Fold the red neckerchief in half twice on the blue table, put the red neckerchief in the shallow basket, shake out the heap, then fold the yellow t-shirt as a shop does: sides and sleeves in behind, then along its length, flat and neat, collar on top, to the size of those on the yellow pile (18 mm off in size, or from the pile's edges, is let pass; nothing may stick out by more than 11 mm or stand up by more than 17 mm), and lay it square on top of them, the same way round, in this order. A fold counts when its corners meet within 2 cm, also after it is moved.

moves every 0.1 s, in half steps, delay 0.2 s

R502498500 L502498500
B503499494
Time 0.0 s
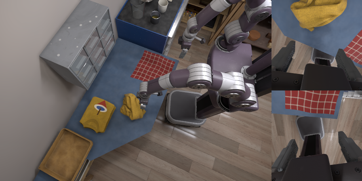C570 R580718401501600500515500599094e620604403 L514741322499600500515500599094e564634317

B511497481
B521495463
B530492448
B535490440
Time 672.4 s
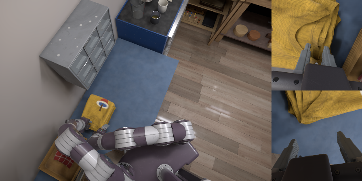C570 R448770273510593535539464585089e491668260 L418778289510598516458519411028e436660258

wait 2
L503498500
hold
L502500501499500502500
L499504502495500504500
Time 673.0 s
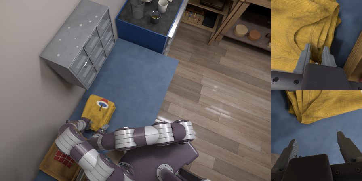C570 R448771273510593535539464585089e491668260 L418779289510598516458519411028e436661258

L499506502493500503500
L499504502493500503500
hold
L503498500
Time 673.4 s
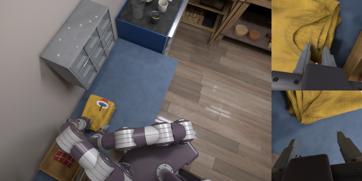C570 R448771273510593535539464585089e491668260 L417780290509599513458515410028e436662260

hold
L503500500
L502502501499500502496
L503500502
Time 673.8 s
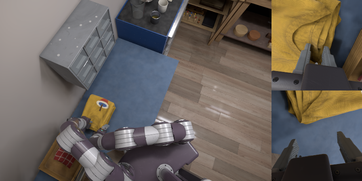C570 R448771273510593535539464585089e491668260 L417780290508599512458514410028e436662261

L505498503499500502490
L504498505
L504498505500500500494
L505498503
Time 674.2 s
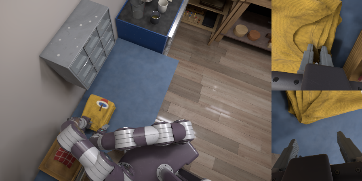C570 R448771273510593535539464585089e491668260 L417781291507599511458513410018e437662262

L505498503
hold
hold
R503498500
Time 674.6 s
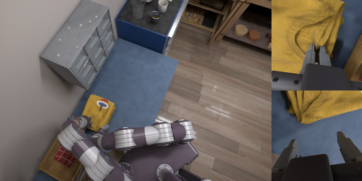C570 R448771273510593535539464585089e491668260 L418781291507599511458513410012e437662262

L503496500500500500503
hold
L499498502
L498498503500500500497
L499498502
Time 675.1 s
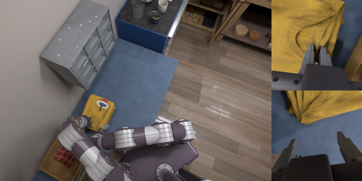C570 R449771273510593535539464585089e491668260 L417781292508599511458513410015e437662262

L499498502500500500492
L500498503
hold
L504498501
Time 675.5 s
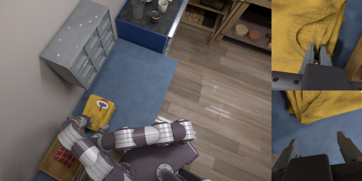C570 R449771273511593535539464585089e491668260 L417780292508599511458513410005e437663262

L504498501500500500495
hold
hold
hold
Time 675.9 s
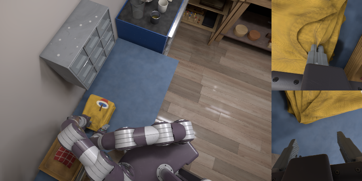C570 R449771273511593535539464585089e491668260 L417780292508599511458513410003e437663262

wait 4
L504494501502500501500
L504488498503500500500
L502484497507500497500
L501484496507500497500
L500484497506500499500
L501488498504500498500
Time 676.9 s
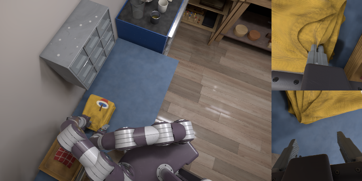C570 R448771273510593535539464585089e491668260 L417778292509599514458517411003e437661260

hold
L503496500
hold
hold
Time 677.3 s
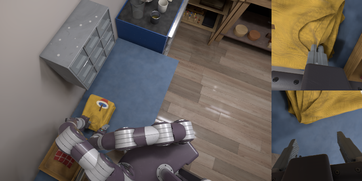C570 R448771273510593535539464585089e491668260 L417777292510598516458519411003e437660259

L503504500499500502500
L503510502496500502500
L503510502496500502500
L503508502496500502510
L503502500499500502505
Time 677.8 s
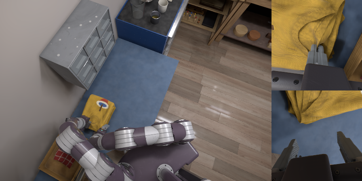C570 R448771273510593535539464585089e491668260 L417779292509599514458516411003e437661261

hold
L501498498500500500500
Re500500500 L501498498500500500507e503506495
L500498500
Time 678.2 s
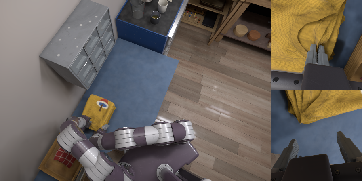C570 R448771273510593535539464585089e491668260 L417779292508599513458516411007e436661261

L500498500
L497498500
L496498502
L496498502
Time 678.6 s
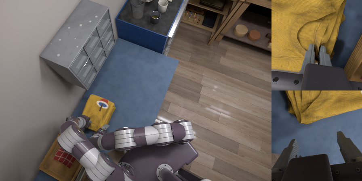C570 R448771273510593535539464585089e491668260 L416779292509599513458516411014e437662260

L496498502
hold
hold
hold
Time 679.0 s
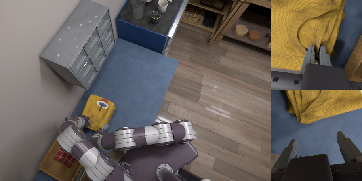C570 R448771273510593535539464585089e491668260 L415779292509599513458516411014e436663260

hold
L504498501500500500497
L504498501500500500496
L506500499
L506500499500500500497
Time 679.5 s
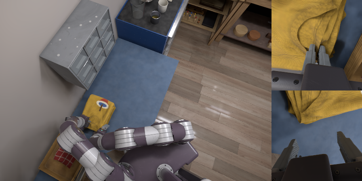C570 R448771273510593535539464585089e491668260 L415779293509599513458516411009e436663260

L504498501
L503498502500500500505
L503498502500500500495
hold
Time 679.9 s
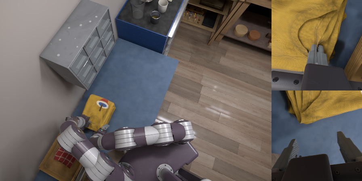C570 R448771273510593535539464585089e491668260 L416780293509599513458516411005e436663261

hold
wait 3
L503496500
L501492498503500500500
L501486496506500499500
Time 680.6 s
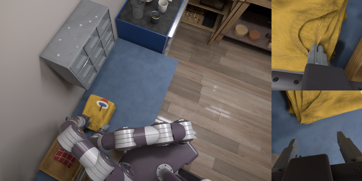C570 R448771273510593535539464585089e491668260 L416779293509599513458516411002e437663261

L501482496507500497500
L501480496508500496500
L501480496508500496500
L502486497507500497500
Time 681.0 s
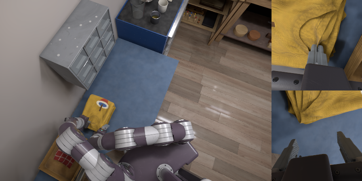C570 R448771273510593535539464585089e491668260 L415776292511598519459522412002e436660258

hold
hold
hold
L500496497503500500500
